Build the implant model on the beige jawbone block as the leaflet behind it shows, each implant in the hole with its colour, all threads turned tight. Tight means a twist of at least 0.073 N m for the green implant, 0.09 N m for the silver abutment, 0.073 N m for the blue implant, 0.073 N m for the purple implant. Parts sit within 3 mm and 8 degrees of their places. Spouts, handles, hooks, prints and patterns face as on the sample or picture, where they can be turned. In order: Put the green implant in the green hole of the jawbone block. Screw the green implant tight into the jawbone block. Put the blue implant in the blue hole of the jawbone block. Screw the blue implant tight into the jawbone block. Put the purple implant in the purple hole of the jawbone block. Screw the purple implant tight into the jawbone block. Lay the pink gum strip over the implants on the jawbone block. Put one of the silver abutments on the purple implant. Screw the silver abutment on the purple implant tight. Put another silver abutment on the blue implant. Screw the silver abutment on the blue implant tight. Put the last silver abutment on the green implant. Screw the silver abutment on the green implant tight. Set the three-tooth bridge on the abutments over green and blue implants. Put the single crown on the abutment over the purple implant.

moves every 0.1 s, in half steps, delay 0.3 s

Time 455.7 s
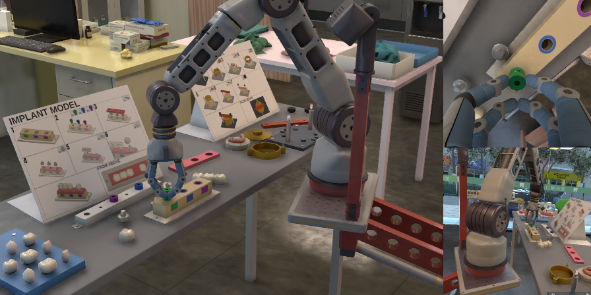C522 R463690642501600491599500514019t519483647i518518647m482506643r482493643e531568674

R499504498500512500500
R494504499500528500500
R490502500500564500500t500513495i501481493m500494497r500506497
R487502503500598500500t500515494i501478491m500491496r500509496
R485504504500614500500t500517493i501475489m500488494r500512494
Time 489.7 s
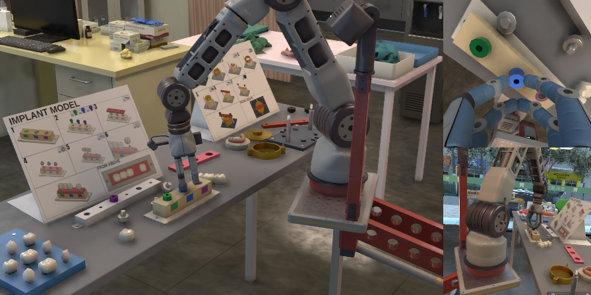C522 R476691660514599500496500600017t518483646i518516646m482505642r482495642e535565679

R491502492500608500500i502472486
R489500493500596500500i502472486
R492500496500572500500t500511496i501485494m500492496r500508496
R496498498500542500500t500499500i500499500m500499500r500501500
R499498498500520500500i500501500m500501500r500499500
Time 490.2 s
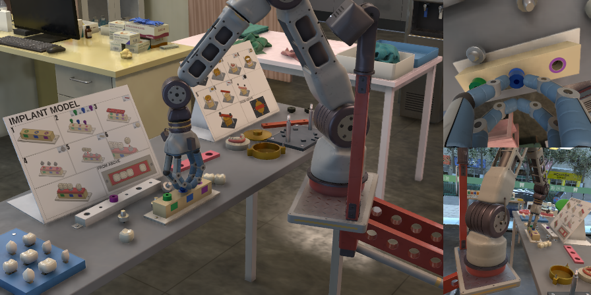C522 R474691656507599488582501557017t518483646i518516646m482505642r482495642e536564681

hold
Rt500500499m500501500r500499500
Rt500499500i500501500
Rt500496500i500504500m500504500r500496500
Rt500496500
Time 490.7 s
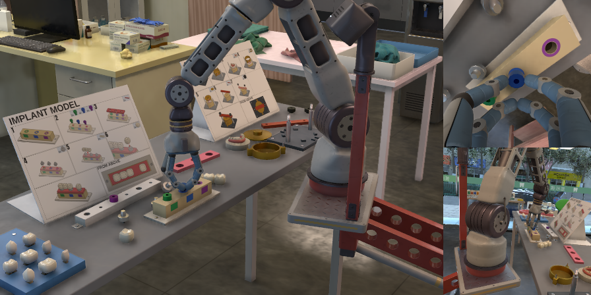C522 R473691655503599486597501523022t518481646i518518646m482507643r482493643e537564681

Rt500497500m500505501r500495501
Rt500499500i500501500m500508502r500491502
R504498502500472500500t500501500m500509503r500491503
R508496504500426500500m500509503r500491503
R512496508500390500500
R512496511500378500500m500504501
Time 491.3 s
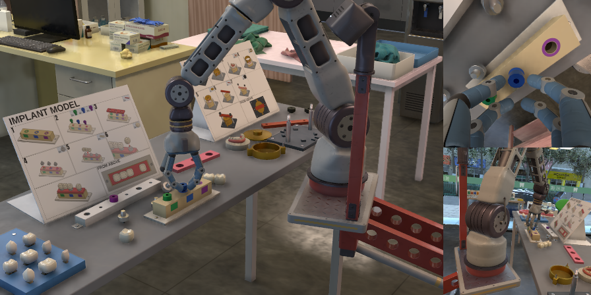C522 R473691655503599486597501525030t518477646i518522646m482514644r482485644e537564681

R508498514499376498500r500498500
R504500515500374497500i500501500
R501500517500374500500r500499500
R500500516500376500500
R497500515500376500500
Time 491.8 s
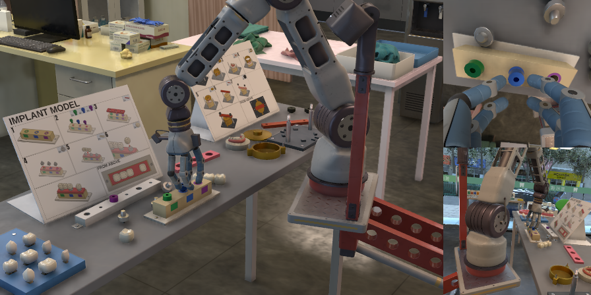C522 R476690658514599495532500595029t518478646i518522646m482522646r482478646e536565680

R492500512500376500500
R489500512499376498500
R487500510499376498500
R485500507499376498500
R484500502500376500500
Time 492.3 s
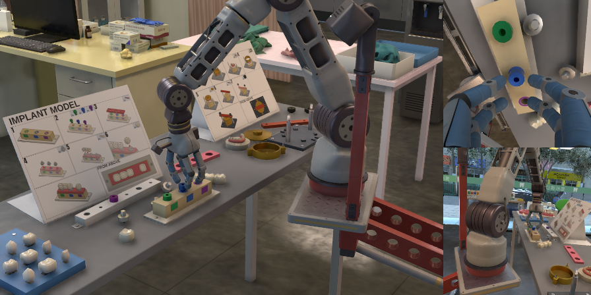C522 R475690662510599510428500569030t518478646i518523646m482522646r482478646e536565678

R483500498498378501500
R485500494497378500500
R487500493499378498500
R490502490500382500500
R491500489500388500500
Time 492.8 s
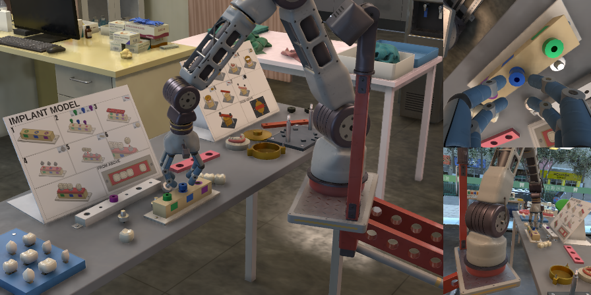C522 R470690663495599513406500466030t518478646i518523646m482522646r482478646e538564678

R493500488500392500500
R497500487499394498500
R502500486499398498500
R503500488499400498500
R503500488500400500500
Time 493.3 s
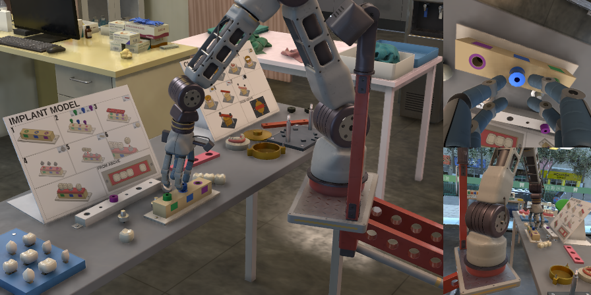C522 R467690660486599503480500402030t518478646i518523646m482522646r482478646e541562679

R506500488498398501500
R508500488497396500500
R511502491499394498500
R511504494500392500500
R512506496500408500500t500504500i500496500m500496500r500503500
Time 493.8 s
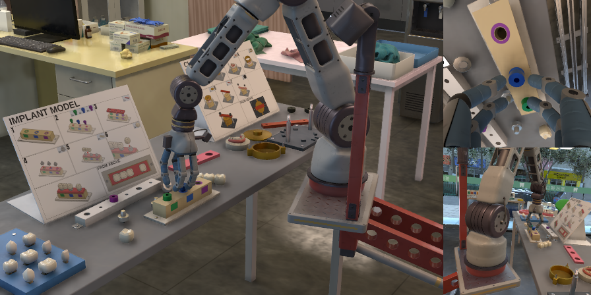C522 R469690657489599491565500424030t518478646i518523646m482522646r482478646e541562681

R509508498500430500500i500493500r500504500
R504506499500460500500t500504500i500495500m500496500r500504500
R500502500500488500500t500499500i500495500m500496500r500504500
R497500500500522500500t500499500i500500499m500496500r500504500
R494502502500550500500i500500499m500496500r500504500
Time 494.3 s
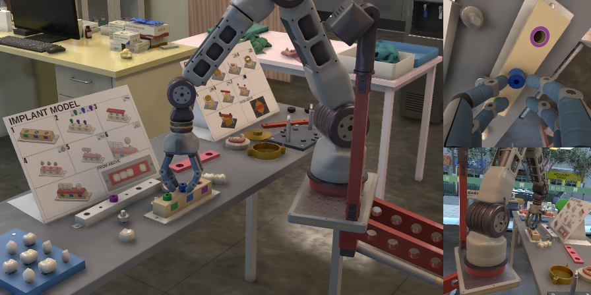C522 R471691655499599487600500493023t518481646i518519647m482519646r482480646e538563681

R492502503500576500500t500501500i500497499m500499500r500501500
R488500504500594500500t500509497i500485495m500489495r500511495
R489500506501602502500t500517494i500475490m500479490r500521490
R490500510501602502500t500521491i500471486m500474487r500525487
R492500512501602502500m500482491r500517491
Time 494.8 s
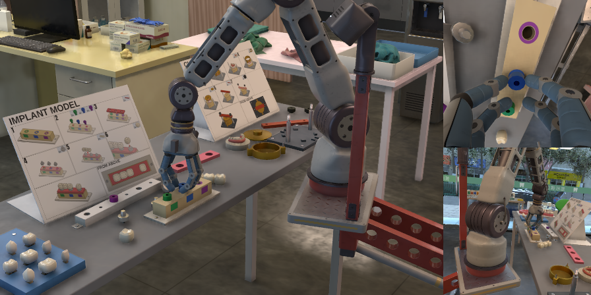C522 R470692656494599488590500456022t518480646i518518646m482515646r482485646e538563681

R494500512500600500500t500520491i500471486m500483491r500517491
R496500514500600500500i500470486
R498500514500600500500
R501500514503602500500
R503500513503604500500
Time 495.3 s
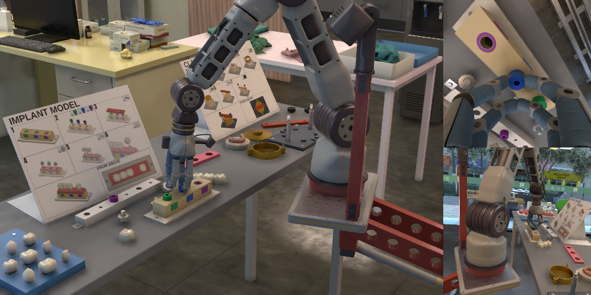C522 R468692658486599497520500402018t518483646i518516646m482505642r482494642e540563680

R506500513500608500500
R508500514500612500500
R512500511503616500500
R513500507503622500500
R515500506500624500500
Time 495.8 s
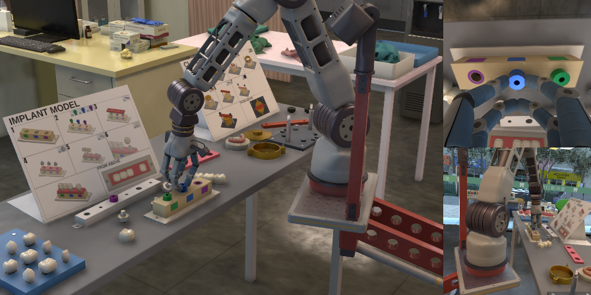C522 R469692662490599509433500426017t518483646i518517646m482505642r482494642e539563678

R517500502500626500500
R516500498502626499500
R516500495502624499500
R514500492500624500500
R511500488500626500500
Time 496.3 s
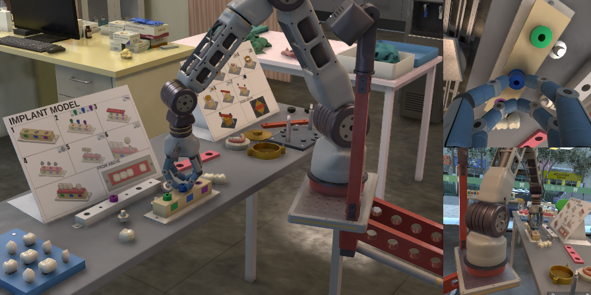C522 R473692663503599514403500526017t518483646i518516646m482505642r482494642e536565677

R509500485500626500500
R506500485500624500500
R503500485500624500500
R498500484500624500500
R496500485500626500500
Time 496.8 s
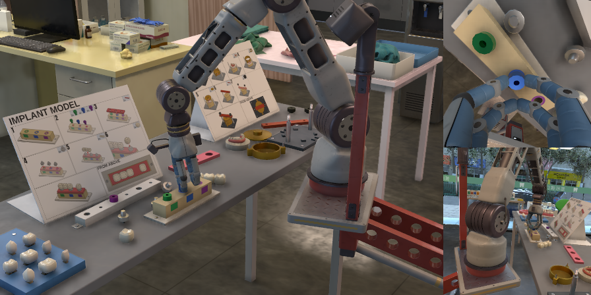C522 R476692660514599503481500598017t518483646i518516646m482505642r482494642e534566678

R492500486500624500500
R490500490500610500500
R491500492502592499500t500516493i500474488m500486493r500514493
R493500495500564500500t500507497i500489496m500494497r500506497
R496498498500534500500t500499500i500500501m500499500r500500501
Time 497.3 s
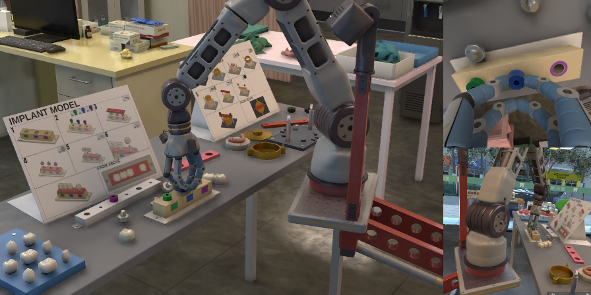C522 R474692656509599489580500561017t518483646i518516646m482505642r482494642e535565680

R499498498500514500500i500501500m500501500r500499500
hold
Rt500500499i500500499m500501499r500500499
Rt500498500i500502500m500502500r500498500
Rt500496500i500504500m500503500r500497500
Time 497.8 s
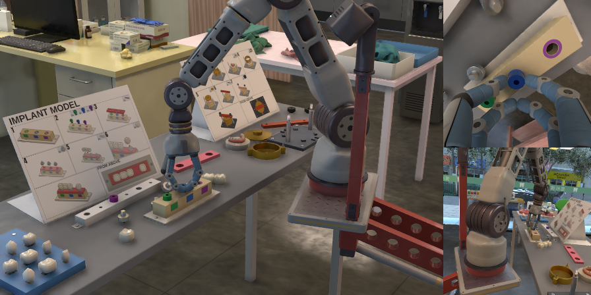C522 R473692655504599486597500524022t518481646i518518647m482507643r482493643e536564681

Rr500497500
R500498500500496500500t500498500m500507502r500493502
R505494503500460500500m500510503r500491503
R511488507500412500500t500501500m500510503r500490503
R510490510500384500500m500508502r500492502
R509494511498376501500
R508500514500376500500m500503501r500497501
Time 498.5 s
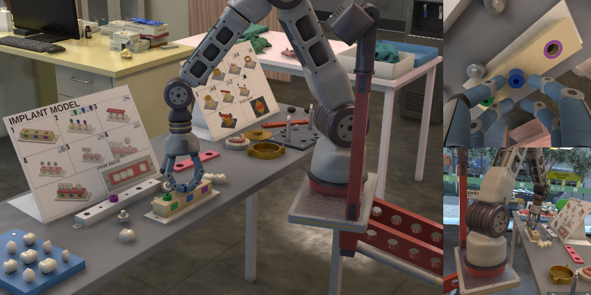C522 R473692655505599487594499535029t518477646i518522647m482514644r482486644e536564681

R505500516500376500500m500502501
R500500516500376500500
R497500515499376498500
R494500515499376498500
R491502515499376498500
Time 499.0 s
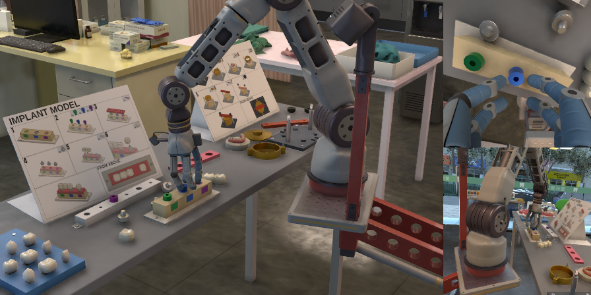C522 R476690659513599499513500599029t518478646i518522647m482522646r482478646e535565679

R489500512500376500500
R486500508500376500500
R485500504500376500500
R484500500500378500500
R485500497500378500500
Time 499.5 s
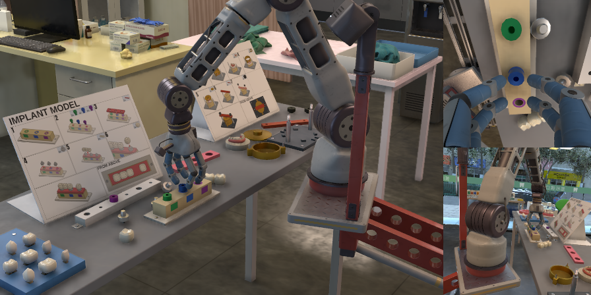C522 R474690663508599512417500555029t518478646i518522647m482522647r482478646e536565678

R485500494499376498500
R487500493499380498500
R490500490500384500500
R493500488500388500500
R494500487500392500500
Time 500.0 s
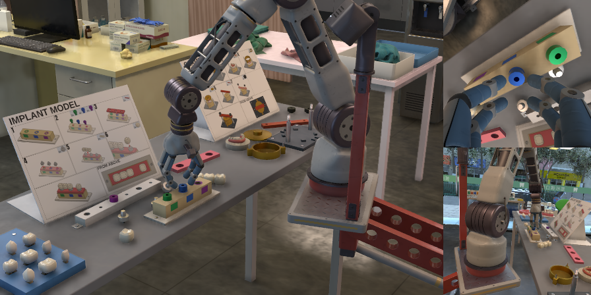C522 R470690663493599512414500449029t518478646i518522647m482522647r482478646e539563678

R497500487499396498500
R502500486499398498500
R503500488500400500500
R504500489500400500500
R507500489500398500500
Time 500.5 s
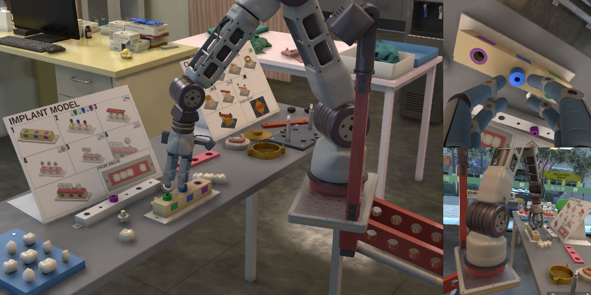C522 R468690660486599501495500400029t518478646i518522647m482522647r482478646e541562680

R510502490499396498500
R511502491499394498500
R511504494499396498500t500501500i500498500m500498500r500501500
R510506497498412501500t500504500i500495500m500495500r500505500
R508508497498438501500m500495500
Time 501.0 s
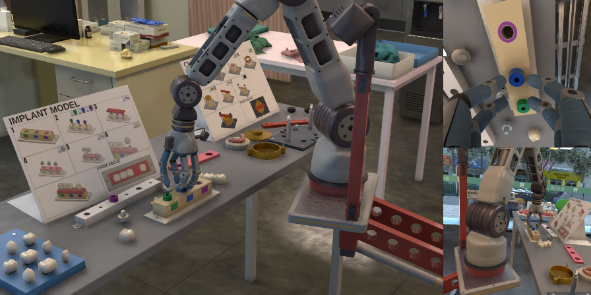C522 R469690656491599490576500435029t518478646i518522647m482522647r482478646e540562681

R504504499500470500500t500504500i500495500m500495500r500505500
R500502500500498500500t500504500i500498500m500495500r500505500
R496502501500530500500t500499500i500500499r500505500
R493502501500556500500t500507498i500488496m500490496r500509497
R490502503500582500500t500514494i500477490m500481490r500518491
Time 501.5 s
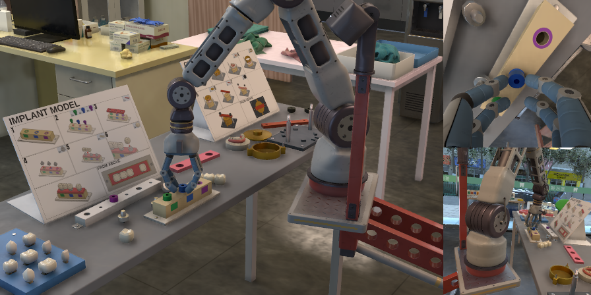C522 R471692655499599486600500495022t518481646i518519647m482518647r482482646e538563681

R489500506500598500500t500520491i500470486m500474486r500525486
R489500509500604500500m500481490r500519490
R490500510501602502500t500520491i500470486m500483491
R493500511501600502500i500471486r500517491
R496500514500600500500
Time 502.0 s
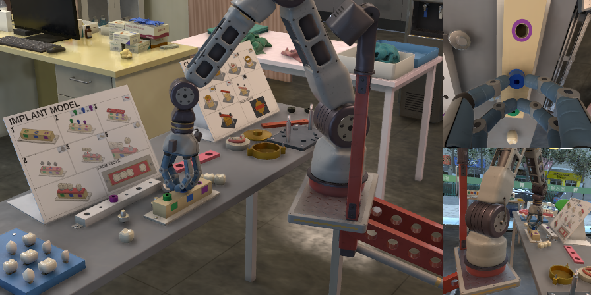C522 R469692656492599488582500443018t518483646i518517646m482505642r482494642e539563681

R498500514500600500500
R500500513502602499500
R503500513502604499500
R504500515500606500500
R507500512501608502500
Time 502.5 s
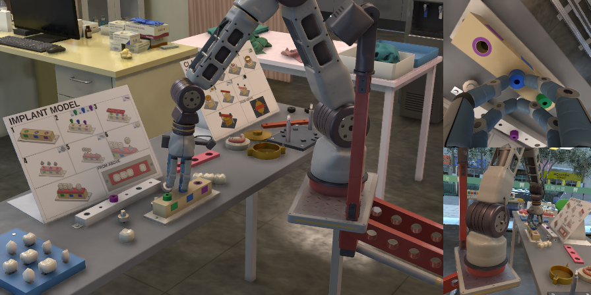C522 R468692659486599499506500400017t518484646i518517646m482505642r482494642e540563680

R510500513501612502500
R513500510500618500500
R515500506500624500500
R515500503500624500500
R516500500500624500500
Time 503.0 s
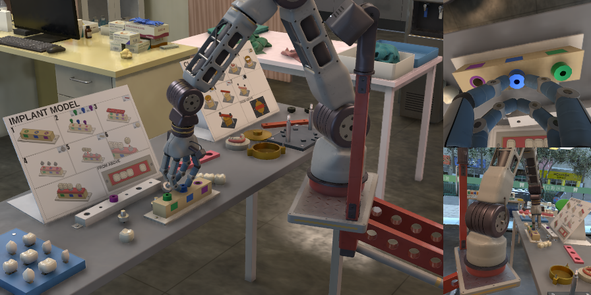C522 R469692663491599511422500438017t518483646i518517646m482505642r482494642e539564678

R516500498500624500500
R515500493502624499500
R513500490500624500500
R510500487500626500500
R506500485500626500500
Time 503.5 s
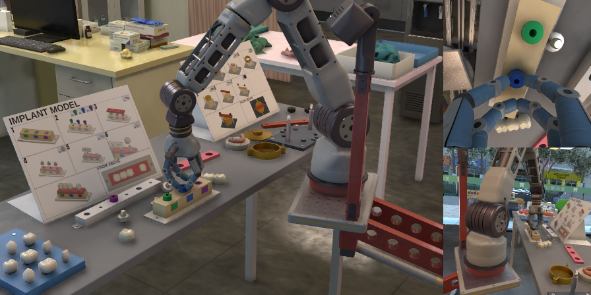C522 R474692663505599512409500542017t518483646i518517646m482505642r482494642e535565677

R503500485500624500500
R500500484501624502500
R496500485500624500500
R492500486500624500500
R490500487500620500500
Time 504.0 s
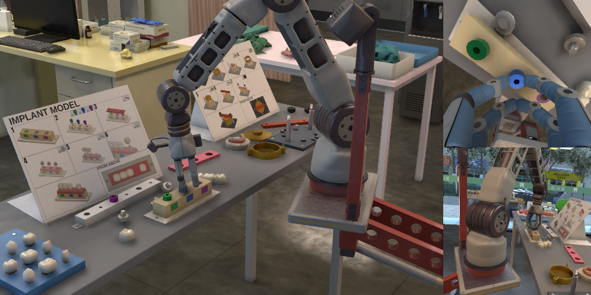C522 R476692659514599500499500600017t518483646i518517646m482505642r482494642e534566679

R491500492500606500500
R491500495500584500500t500514494i500478491m500488494r500512494
R495500497500554500500t500504498i500493498m500496498r500504498
R497498500500528500500t500499500i500501500m500501500r500499500
hold
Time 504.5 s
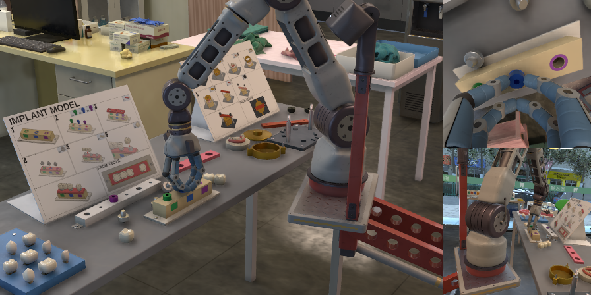C522 R474693656507599488587500549017t518483646i518516646m482505642r482494642e535565681

Ri500501500
Rt500500499i500501500m500501500r500499500
Rt500497500i500503500m500503500r500497500
Rt500496500i500504500m500503500r500497500
Rt500497500m500503500r500497500
R502498499500490500500m500509502r500492502
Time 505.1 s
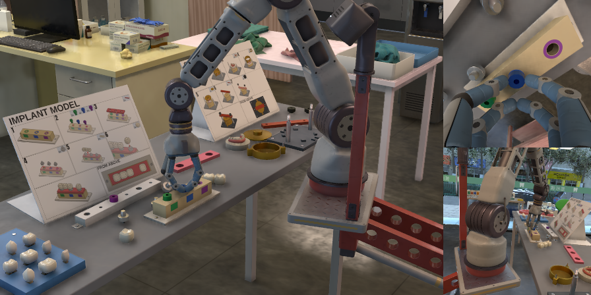C522 R473692655503599486597500525023t518480646i518519647m482507642r482492643e536564681

R507492502500446500500m500511503r500490503
R512488506500402500500m500510504r500491503
R510492510500380500500t500500501m500507503r500494502
R509498511500378500500r500496501
R507500515500378500500
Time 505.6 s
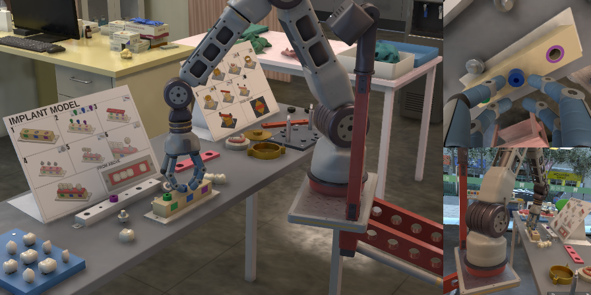C522 R474691656507599488588500548030t518477646i518523647m482517644r482483645e536564681

R505500516500376500500m500502500
R500500516500376500500
R496500514500376500500
R493500513502378499500
R491500515500378497500
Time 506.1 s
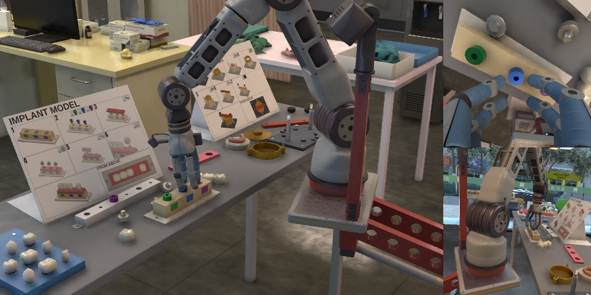C522 R476691660513599501496500600030t518477647i518523647m482522647r482478646e535565679

R489500512499376498500
R485500507499376498500
R484500502500376500500
R483502501500378500500
R485502497500378500500
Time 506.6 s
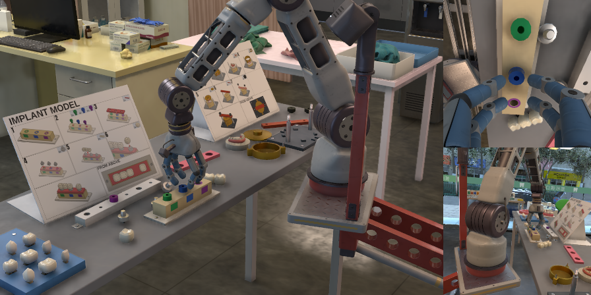C522 R474691663506599513409500541030t518477647i518523647m482523647r482478646e536565678

R485504494500384500500t500503500i500498500m500498500r500501500
R491506495499408498500t500506500i500495500m500495500r500504500
R495508497499438498500i500495500
R498506497500472500500t500506500i500495500m500495500r500504500
R500502500500502500500t500501500i500499500m500495500r500504500
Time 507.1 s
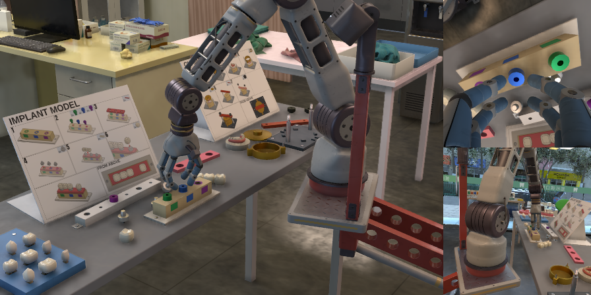C522 R469691663491599512420500440028t518479647i518522647m482522647r482478646e539563678

R502502503500534500500m500495500r500504501
R507502505500560500500r500504500
R511500504501590502500t500508497i500491497m500494497r500506497
R514500504501610502500t500515494i500480492m500484492r500516492
R515502503501620502500t500522490i500471486m500475486r500524487
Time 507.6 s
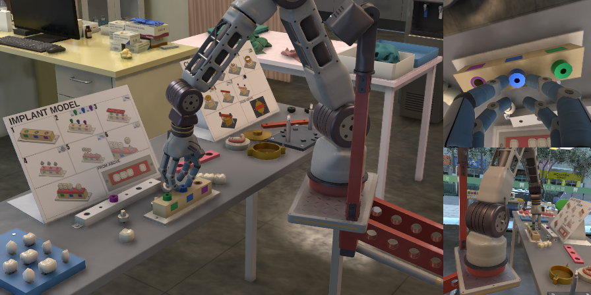C522 R469692663491599511422500437022t518482647i518519647m482515647r482484647e539564678

R516502500500622500500t500522490i500470485r500521489
R515500496500622500500m500483491r500516492
R512500493500622500500r500516492
R511502491501622502500i500471486
R508502488501622502500
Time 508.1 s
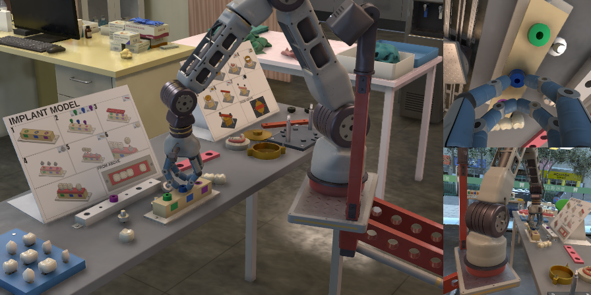C522 R473692663504599513405500532017t518484646i518517646m482505642r482494642e536565677

R507502487501620502500
R503502485500620500500
R499502486500622500500
R496502485500622500500
R494502487501622502500
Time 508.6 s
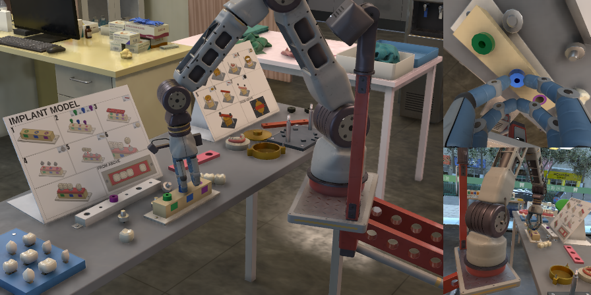C522 R476692660513599503484499599017t518484646i518517646m482504642r482494642e534566678

R491502489501614502500
R494502492500588500500
R496502495499556498500
R499502498500528500500
hold
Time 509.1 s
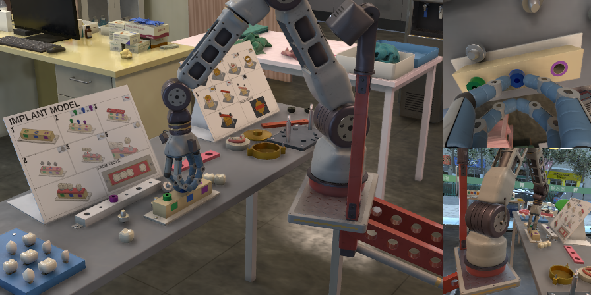C522 R474692656508599490578500563017t517484646i518517646m482504642r482494642e535565680

Rt502517493i499478491m500489495r500511495
Rt502513495i499485494m500495498r500505498
Rt501508498i499491498m500498500r500502500
Rt500503499i500497499m500499499r500501499
Rt500501499i500499499m500499499r500501499
R500500500t500500499i500500499m500500499r500500499
hold
Rt500500499i500501500m500501500r500499500
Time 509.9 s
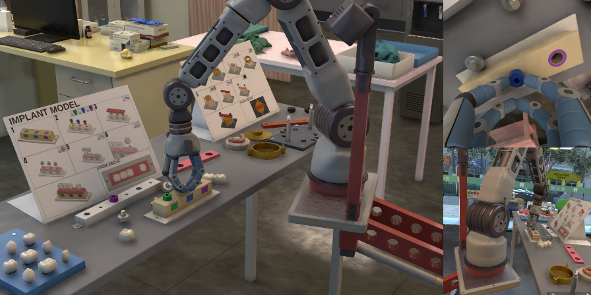C522 R474692656506599488588500547020t516482647i518518646m482506643r482493643e536564681

R500498500t500498500i500502500m500503500r500497500
R500492500t501495500i500505501m500510502r500491502
R500484500500498500500t502495500i500505501m500512503r500489503
R494474499500490500500t502497500i500503500m500512503r500490503
R486472498503476500500t501500500i500501500m500508502r500493502
R473478498505456503500t501499500i500502500m500507501r500494501
R462486500507436505500m500505501r500495501
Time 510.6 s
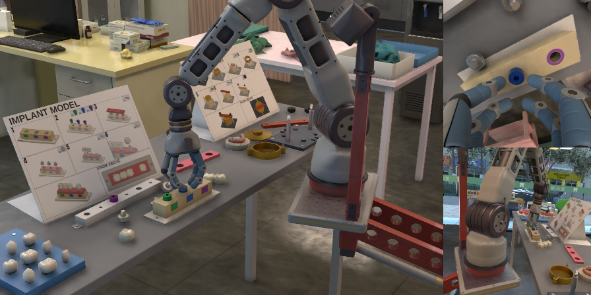C522 R474690656506599488587500549031t517477647i518523647m482516645r482483645e537564681

R448496503508416504500
R440504504510406500500
R434510504510400497500
R433508505509400495500
R430506505508400491500
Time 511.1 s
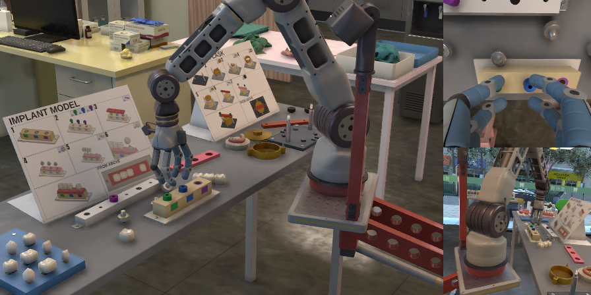C522 R464686656508600498550498587034t518475647i518525647m482524646r482476646e534566679

R427504504508400488500
R424506504509400485500
R423506503509402483500
R423508500507408479500
R429510498507416479500
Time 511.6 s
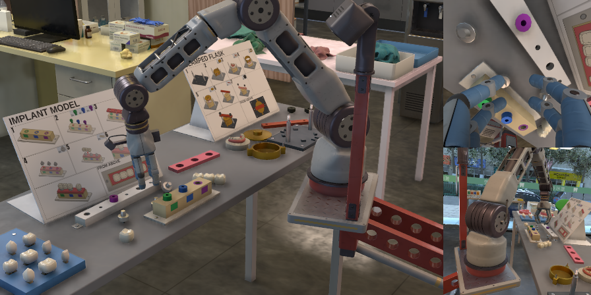C522 R446688658510598514462490592034t519475647i518525647m482524647r482476647e519576673

R443514499505432483500
R460518498504452486500
R477516500502474493500
R492514499500490497500
hold
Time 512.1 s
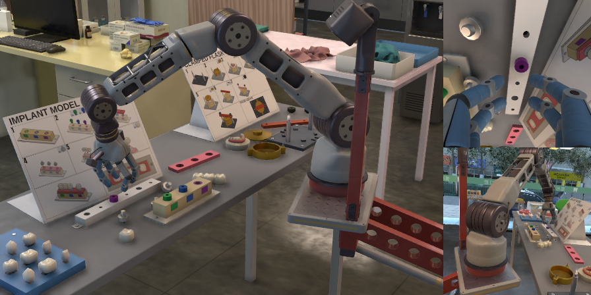C522 R429690659511595528410498543034t519475647i518525647m482524647r482476647e505591668

hold
R500500500
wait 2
R500506500
R500512500
R498520501
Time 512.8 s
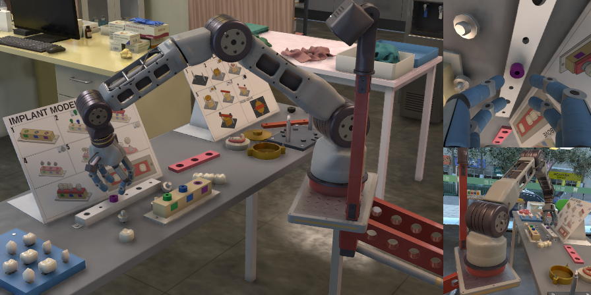C522 R427692659511595529407500535034t519475647i518525647m482524647r482476647e502595667

R498522501500502500500t500502500i500498500m500498500r500502500
R500520500t500506500i500494500m500495500r500506500
R500514500t500509500i500491500m500491500r500509500
Rt500502500i500496500m500496500r500501500
Rt500506498i500491497m500490497r500509497
